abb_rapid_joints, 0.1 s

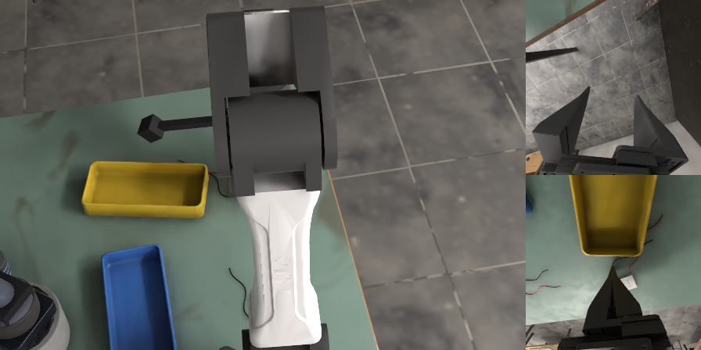R joints 31 9 120 50 89 84, 280 -112 12, -1 1 -100, 80 60 0, 0. L joints 1 29 73 83 91 2, 398 296 107, -7 1 -100, -3 100 2, 75. Camera -262 -477 847, 54 32 -78, 46 -88 -4
T_ROB_R: MoveAbsJ [31.3,9.3,120.3,50.4,89.1,84.4], vmax, fine, tool0;
T_ROB_R: g_MoveTo 0.0;
T_ROB_L: MoveAbsJ [0.7,28.6,72.6,82.7,90.8,2.3], vmax, fine, tool0;
T_ROB_L: g_MoveTo 75.0;

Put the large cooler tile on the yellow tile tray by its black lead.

T_ROB_R: MoveAbsJ [31.2,9.3,118.8,53.1,89.1,83.8], vmax, fine, tool0;
